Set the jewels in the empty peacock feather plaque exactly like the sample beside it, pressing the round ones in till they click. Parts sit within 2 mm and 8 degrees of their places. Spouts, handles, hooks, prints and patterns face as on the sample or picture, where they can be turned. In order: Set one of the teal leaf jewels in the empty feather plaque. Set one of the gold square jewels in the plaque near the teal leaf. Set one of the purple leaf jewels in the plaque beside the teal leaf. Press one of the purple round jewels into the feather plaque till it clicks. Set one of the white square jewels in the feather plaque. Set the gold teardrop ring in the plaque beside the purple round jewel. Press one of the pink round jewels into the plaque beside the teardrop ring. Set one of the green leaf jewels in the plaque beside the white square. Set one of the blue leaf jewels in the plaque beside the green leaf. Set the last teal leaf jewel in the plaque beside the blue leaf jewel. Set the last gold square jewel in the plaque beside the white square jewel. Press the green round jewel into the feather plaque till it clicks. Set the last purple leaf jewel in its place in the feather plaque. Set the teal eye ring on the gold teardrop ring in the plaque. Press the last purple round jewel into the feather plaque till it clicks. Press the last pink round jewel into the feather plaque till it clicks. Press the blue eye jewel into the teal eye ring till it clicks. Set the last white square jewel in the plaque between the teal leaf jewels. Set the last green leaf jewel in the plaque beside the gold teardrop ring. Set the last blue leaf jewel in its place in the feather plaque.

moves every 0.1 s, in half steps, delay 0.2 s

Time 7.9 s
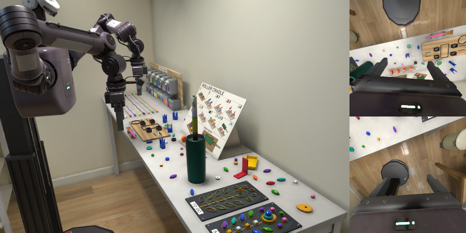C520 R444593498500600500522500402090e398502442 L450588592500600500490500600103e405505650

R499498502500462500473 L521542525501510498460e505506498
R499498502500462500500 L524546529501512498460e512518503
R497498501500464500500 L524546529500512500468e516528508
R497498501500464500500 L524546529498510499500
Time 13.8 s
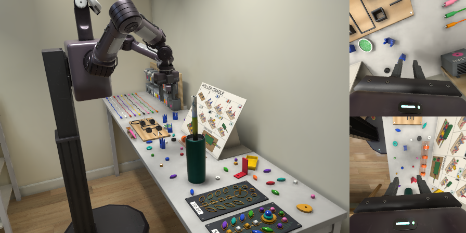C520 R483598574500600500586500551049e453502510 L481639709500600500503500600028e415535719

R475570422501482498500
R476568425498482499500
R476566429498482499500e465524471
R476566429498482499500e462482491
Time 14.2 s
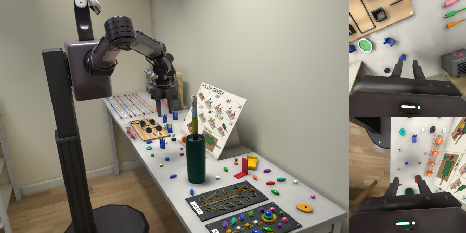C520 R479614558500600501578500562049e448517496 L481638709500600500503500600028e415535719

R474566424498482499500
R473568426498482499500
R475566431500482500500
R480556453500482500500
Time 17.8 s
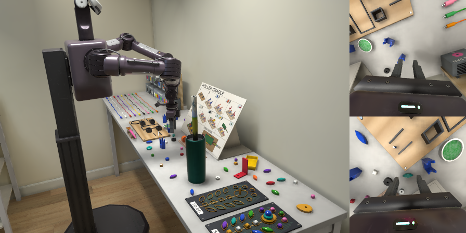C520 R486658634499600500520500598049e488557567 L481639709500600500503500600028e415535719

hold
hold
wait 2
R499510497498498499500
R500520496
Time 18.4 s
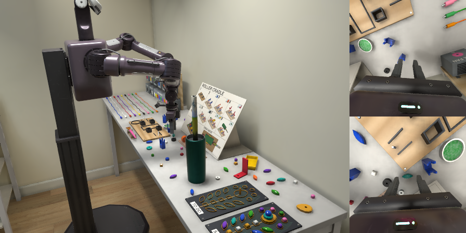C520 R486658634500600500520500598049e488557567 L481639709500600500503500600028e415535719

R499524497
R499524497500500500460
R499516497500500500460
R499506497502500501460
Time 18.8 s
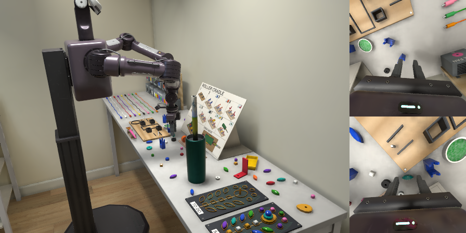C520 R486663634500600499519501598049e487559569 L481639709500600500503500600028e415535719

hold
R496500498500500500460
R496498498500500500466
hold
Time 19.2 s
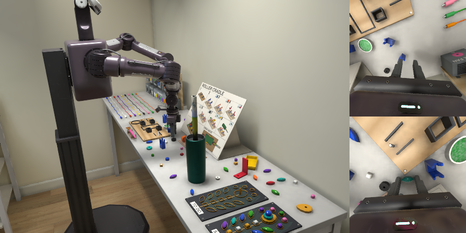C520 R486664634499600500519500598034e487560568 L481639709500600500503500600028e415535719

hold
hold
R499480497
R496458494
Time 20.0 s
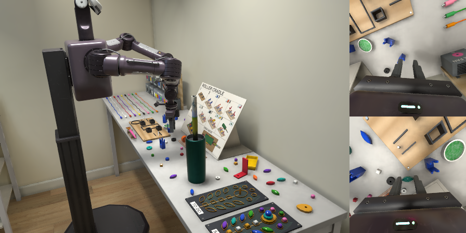C520 R485651629500600500519500598033e489553561 L481639709500600500503500600028e415535719

R543422445e496412456
R569430455498502499500e493432464
R583438459e490448473
R588444462500502500500e490450484
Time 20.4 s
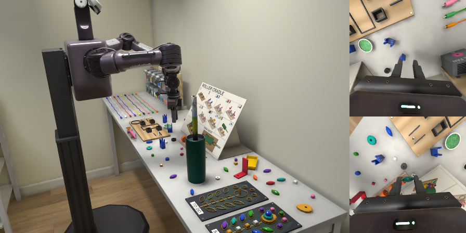C520 R494633618500600500520500598033e489537549 L481639709500600500503500600028e415535719

R590446463
R590446458500502500500
R588450453
R587452450499502497500
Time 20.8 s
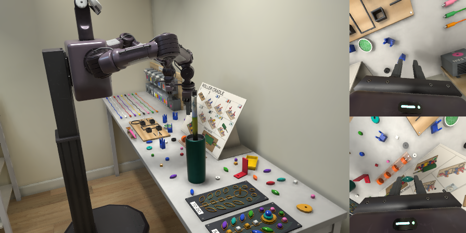C520 R517620608499600500521500598033e487528545 L481639709500600500503500600028e415535719

R586454448499504497500
R584456444
R580458438500502500500
R576460432e500486524
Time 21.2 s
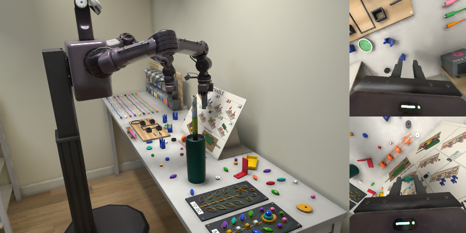C520 R536610597500600500523500597033e486525544 L481639709500600500503500600028e415535719

R570462425500502500500
R565464418
R555468411498502499500
R545472404
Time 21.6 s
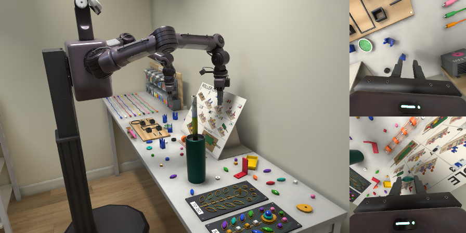C520 R551603583499600500524500597033e485522547 L481639709500600500503500600028e415535719

R532474398499502497500
R519478394501504498500
R503482389500504500500
R493486388
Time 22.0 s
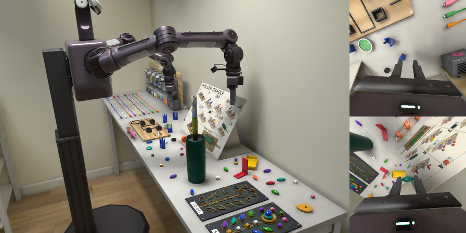C520 R560597558500600500527500596033e485523546 L481639709500600500503500600028e415535719

R478492391498502499500
R466496394
R458502396500502500500
R451508398500504500500
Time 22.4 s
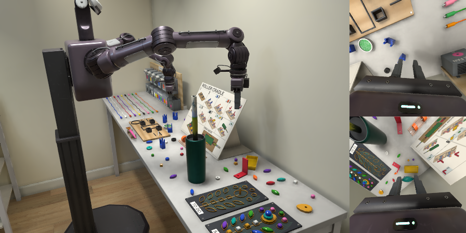C520 R557596536500600500528500596033e482522533 L481639709500600500503500600028e415535719

R446516402
R444524408499502502500
R441532413
R439540418500502500500
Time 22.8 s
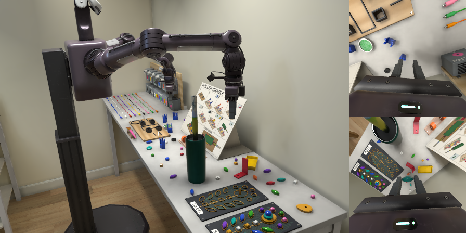C520 R547599514500600500530500596033e473524515 L481638709500600500503500600028e415535719

R438552425
R440562430498502499500
R447572438e464552459
R452582447500502500500e472554469
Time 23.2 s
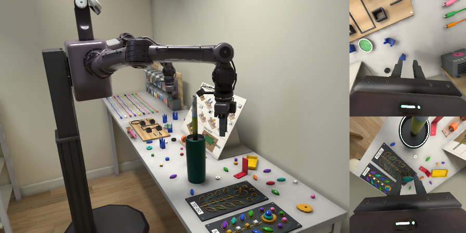C520 R534613495500600500531500595033e462532500 L481639709500600500503500600028e415535719

R457590456e478548476
R462594463e485538484
R470600470e499528497
R479602479e510524507 Le506504496
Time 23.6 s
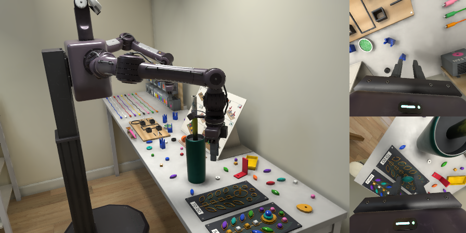C520 R527631486499600500532500595033e456543494 L481639709500600500503500600028e415535719

R486596487499502497500e520524514
R490586493e525524516
R492564498500500500500
R492540498
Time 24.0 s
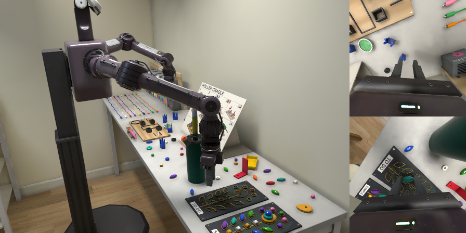C520 R524653482500600500532500595033e459548496 L481638709500600500503500600028e415535719

R496516500
hold
hold
hold
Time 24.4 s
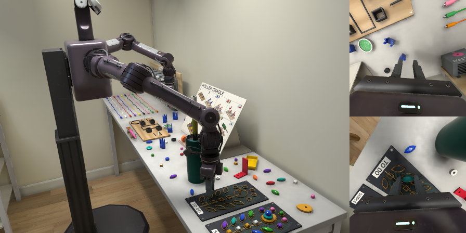C520 R523659482500600500532500595033e460550498 L481639709500600500503500600028e415535719

hold
hold
R496496503
hold
R496496503
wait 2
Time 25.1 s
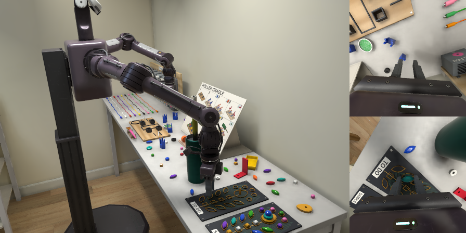C520 R523658482500600500532500595033e460549497 L481639709500600500503500600028e415535719

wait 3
R497502501
R497508501
R497516501
R497520501501502498500
R496516500
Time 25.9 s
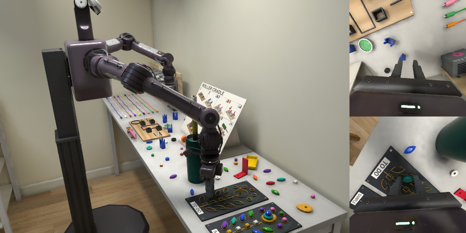C520 R523661482500600500532500595033e461550498 L481639709500600500503500600028e415535719

R497508501
hold
hold
hold
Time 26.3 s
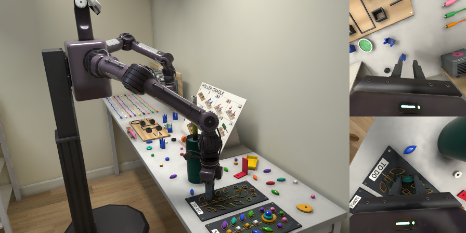C520 R523663482500600500533500594033e462551499 L481639709500600500503500600028e415535719

R497500501500500500510
R497498501500500500507
hold
hold
hold
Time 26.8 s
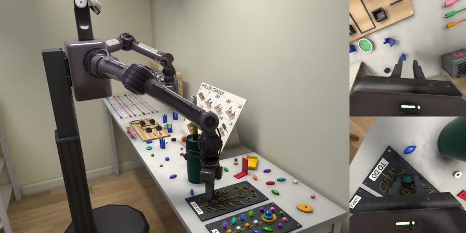C520 R523663482500600500533500594034e462551499 L481639709500600500503500600028e415535719

hold
hold
hold
R491480500
R482460500500504500487
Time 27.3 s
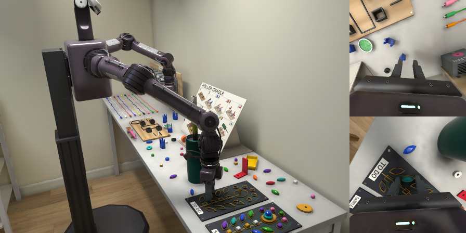C520 R523663482500600500533500594040e462551499 L481639709500600500503500600028e415535719

R458442500500514500500
R432434499500522500500
R411438501500528500500
R403448505500532500500
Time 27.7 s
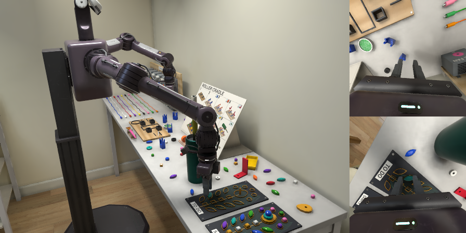C520 R515652481500600500542500591027e449547490 L481639709500600500503500600028e415535719

R398460510502534501500
R397470518502536501500
R396476529500536500500e404490488
R400480539500536500500e415468498 Le507500494
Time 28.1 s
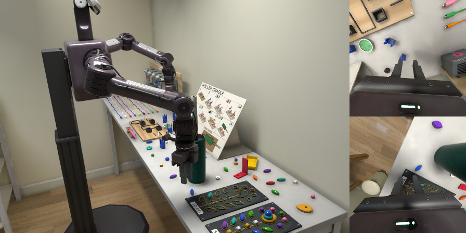C520 R496643482500600500561500579027e424548482 L481638709500600500503500600028e415535719

R408486554502536501500e430466503
R419490570502536501500
R436494585500536500500e464482505
R452500597500538500500e490484502
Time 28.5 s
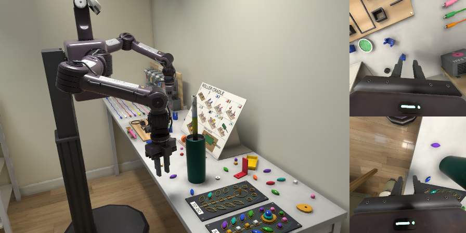C520 R475640492500600500580500560027e406542482 L481639709500600500503500600028e415535719

R473506605502538501500
R489510608502536501500
R503516607502536501500
R511522604500536500500
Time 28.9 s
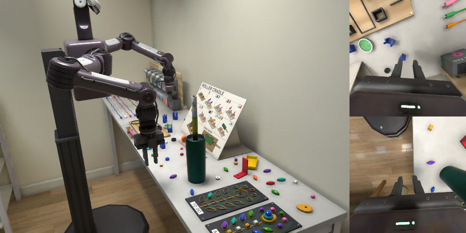C520 R467640513500600500594500535027e408541482 L481639709500600500503500600028e415535718

R520530600500536500500e617526504
R522538594502534501500
R521548578500530500500
R517554559500522500500
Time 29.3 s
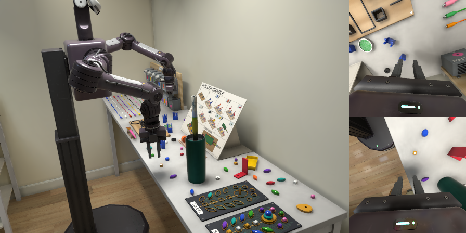C520 R470646535500600500600500509027e432545484 L481639709500600500503500600028e415535719

R510546536500512500500
R502532514501506498500
R498514504
hold
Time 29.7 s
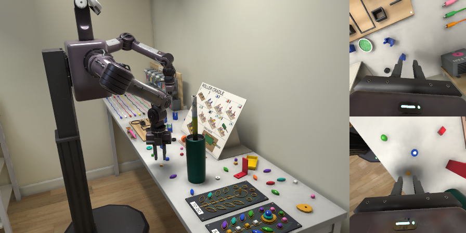C520 R473658547500600499600500495027e447548489 L481639709500600500503500600028e415535719

hold
hold
hold
hold
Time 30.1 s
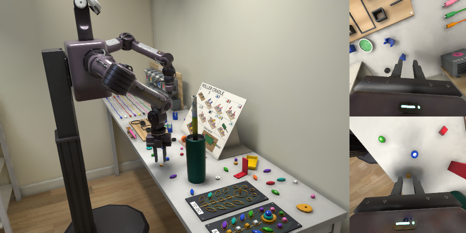C520 R473658547500600500600500495027e447548489 L481639709500600500503500600028e415535719

R498500499
hold
hold
hold
R500508500
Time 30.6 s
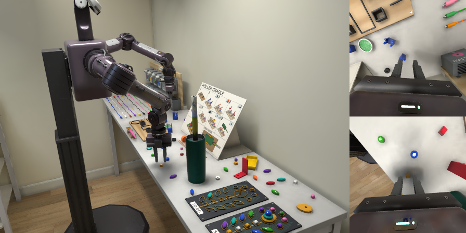C520 R473658547500600500600500495027e447548489 L481639709500600500503500600028e415535719

R500518500
R498522499
R498520499500498500473
R498512499
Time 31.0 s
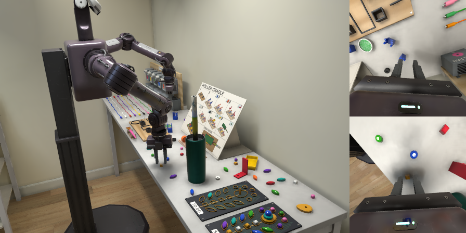C520 R473662547500600500600500495027e449549490 L481639709500600500503500600028e415535719

R497506501500500500500
hold
hold
R497498501
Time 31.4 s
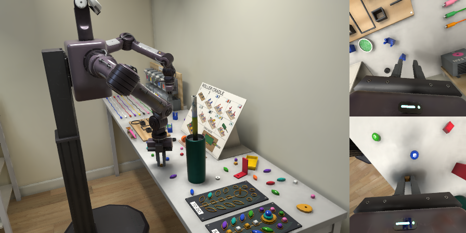C520 R473664546500600500600500495012e450549491 L481639709500600500503500600028e415535719

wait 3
R498480499
R498458495500502500500
R500434482500508500500
R504414464500512500500
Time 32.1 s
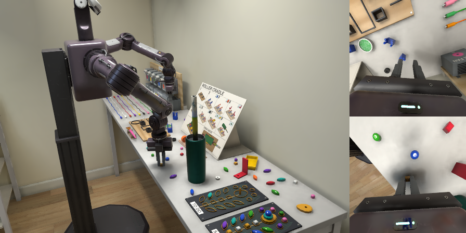C520 R473660546500600500600500494012e448548490 L481639709500600500503500600028e415535719

R508410446500518500500
R509418434500524500500e420494478
R515430421499530502500e433494487
R520440414499532502500e451478492 Le507500494
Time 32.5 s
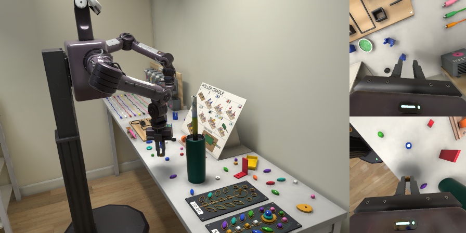C520 R475644537500600500599500484012e430545483 L481639709500600500503500600028e415535719

R529450410500534500500e466460497
R533460405500536500500e481460502
R538470405500538500500e500462504
R541480407498538499500e517468506
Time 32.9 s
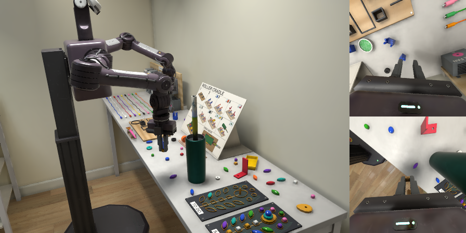C520 R482630515500600501590501457012e421538482 L481639709500600500503500600028e415535718

R549490408498536499500e534472507
R553502410498536499500e541492506
R557512416498538499500
R561522421499538497500
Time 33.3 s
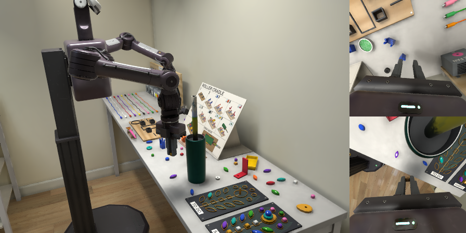C520 R492628497499600500577501436012e426533484 L481639709500600500503500600028e415535718

R562536425498536499500
R561548431498532499500
R557562440498528499500
R550574450498526499500
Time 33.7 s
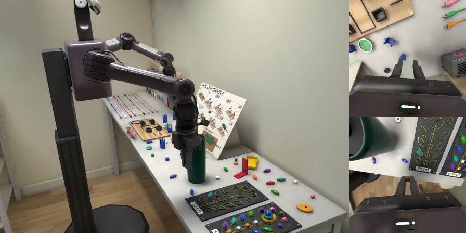C520 R508636478499600501553501415012e439540486 L481639709500600500503500600028e415535719

R538580467498520499500
R523576480498512499500
R511556492
R502534496498502499500
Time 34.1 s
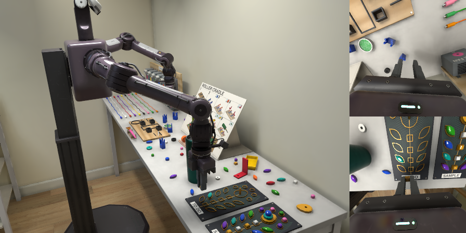C520 R517651471499600501541501409012e453552493 L481639709500600500503500600028e415535719

R498516499
hold
R496498503
hold
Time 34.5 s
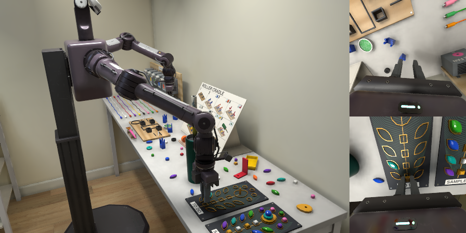C520 R518658470500600500539500408012e456555495 L481639709500600500503500600028e415535719

hold
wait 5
R495496502
hold
hold
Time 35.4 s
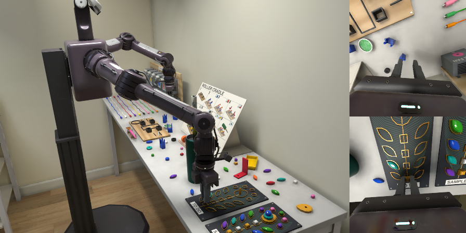C520 R518658470500600500539500408012e456555495 L481639709500600500503500600028e415535719

hold
R496504503
R496510503
R495516502
R495518502
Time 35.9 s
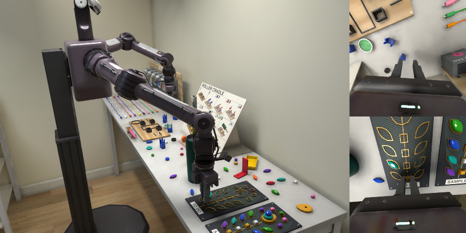C520 R518659470500600500539500408012e456555495 L481639709500600500503500600028e415535719

R496516500
R497508501
hold
R496502503
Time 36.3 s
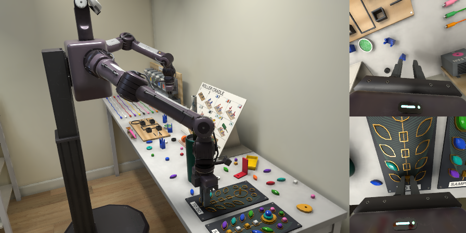C520 R517663470500600500539500408012e457557496 L481639709500600500503500600028e415535719

hold
hold
R496500503500498500510
R496498503500498500507
hold
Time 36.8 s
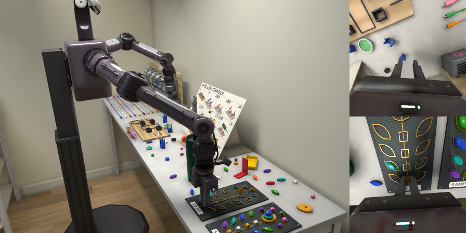C520 R517663470500600500540500408012e457557496 L481639709500600500503500600028e415535719

hold
hold
hold
hold
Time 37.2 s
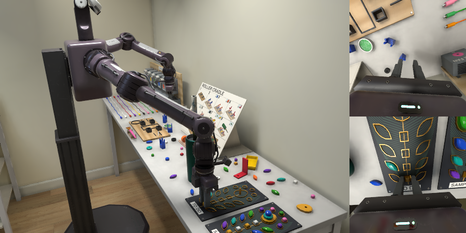C520 R517663470500600500540500408019e457557496 L481639709500600500503500600028e415535719

hold
R492482503
R487464505501500498510
R468444512502500496500
R447432524503498495500
R431436534503496493500
